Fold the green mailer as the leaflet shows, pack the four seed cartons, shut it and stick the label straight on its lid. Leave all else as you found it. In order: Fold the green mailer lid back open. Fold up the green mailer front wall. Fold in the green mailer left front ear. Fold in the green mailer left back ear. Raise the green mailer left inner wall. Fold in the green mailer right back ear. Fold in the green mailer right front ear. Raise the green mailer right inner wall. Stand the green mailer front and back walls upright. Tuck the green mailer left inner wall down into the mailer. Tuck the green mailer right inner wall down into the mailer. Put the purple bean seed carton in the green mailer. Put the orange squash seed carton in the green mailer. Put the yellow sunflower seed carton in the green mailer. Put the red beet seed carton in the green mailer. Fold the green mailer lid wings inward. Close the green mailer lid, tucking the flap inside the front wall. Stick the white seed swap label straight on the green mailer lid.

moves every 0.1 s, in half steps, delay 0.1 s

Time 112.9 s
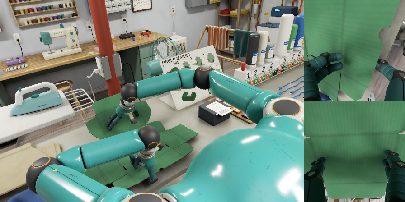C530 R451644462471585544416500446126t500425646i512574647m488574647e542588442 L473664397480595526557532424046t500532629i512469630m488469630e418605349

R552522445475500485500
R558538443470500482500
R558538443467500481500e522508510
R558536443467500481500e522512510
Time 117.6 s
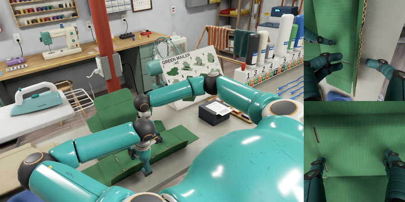C530 R476665436497600503415499447126t500424645i512575647m488574647e552598447 L470656401482594530548535420046t500532630i512469630m488469630e416599347

L503484491498512499500t500513514i500486516m500486516
Rt500509503i500494502 L503476489495516497500t500524514i500480513m500480513
R502520499m500497500 L504476486495518497500t500526509i500476506m500476506
Rt500510504i500493502 L504478484495518497500t500529503i500476503m500476503
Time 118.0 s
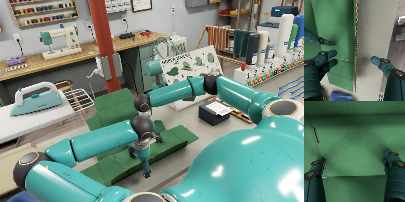C530 R476665436497600503415499447126t500424645i512575647m488574647e552598447 L471653399485594530541533415083t500550644i512450646m488450646e415597346

L499478484493516498500t500519500i500484501m500484501
L494484479491516497500i500489499m500489499
L490490474491516497500t500504499i500494499
L487494470489514497500
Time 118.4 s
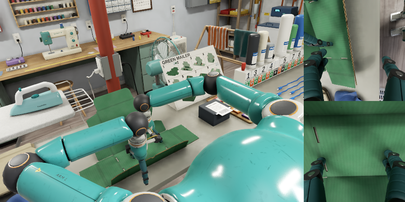C530 R476665436497600503415499447126t500424645i512574646m488574646e552598447 L471649394491596526531528409126t500574646i512429647m488429647e413594342

L485494471487514498500t500501500m500498500
L486492473489514499500
Rt500511503 L486492473489514499500
Rm500498501 L487494470487514498500
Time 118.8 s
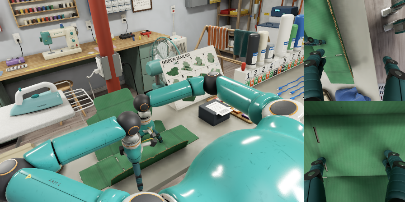C530 R476665436497600503415499447126t500424645i512574646m488574646e552598447 L468647388495598519521520404126t500575645i512426646m488426647e410592335

Ri500493503 L487494470487514498500
Rt500511504 L485494471489514497500
Ri500492503 L485494471489512497500
L485494471487512500500
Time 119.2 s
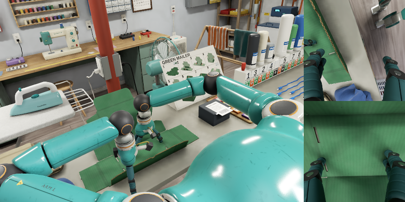C530 R476665436497600503415499447126t500425645i512575646m488574646e552598447 L465645380498599510511511401126t500575645i512426646m488426647e408590330

L485494471487514500500
L486494473489514497500e495486476
Ri500492503 L484498474489514497500
L482504476489516499500
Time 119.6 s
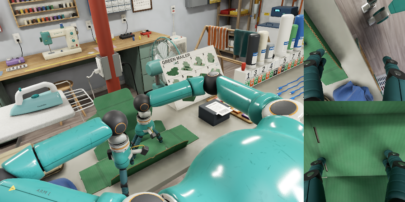C530 R476665436497600503415499447126t500425645i512575646m488574646e552598447 L463644374500600502501502400126t500575645i512426646m488426647e406588324

L477514480490516501500
L476520482490514501500
Ri500491503 L474522483490514501500
Rm500497502 L476520482490516503500
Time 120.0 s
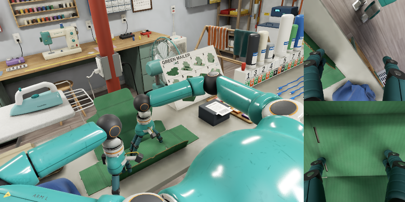C530 R476665436497600503415499447126t500425645i512575646m488574646e552598447 L458647368500600494489494401126t500575645i512426646m488426647e405588320

Rt500511505 L476520482490516503500
L478524488492512500500
L483528499
Rt500511504m500497501 L487532504
